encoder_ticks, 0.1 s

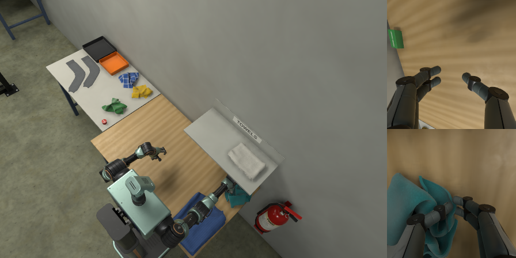R joints 44 -1 48 -4 -92 -92, 631 -239 34, 0 -6 -100, -5 100 -6, 0, tips 0 -6 141, 12 9 145, -12 11 145. L joints -9 25 135 24 -97 9, 423 270 137, 42 -7 -91, -89 16 -42, 40, tips 0 29 145, 12 -28 147, -12 -28 147. Torso joints 751. Base. Camera -104 -363 1944, 41 30 -86, 71 -69 10
2543,2033,2600,1999,1002,1000,0,0,-6,141,12,9,145,-12,11,145,1943,2327,3586,2326,946,2149,40,0,29,145,12,-28,147,-12,-28,147,751,0,0,2048

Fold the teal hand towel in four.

2520,2009,2665,1952,981,1010,0,0,16,127,12,-11,134,-12,-13,134,1943,2327,3586,2325,946,2149,40,0,30,146,12,-28,147,-12,-28,147,751,0,0,2048
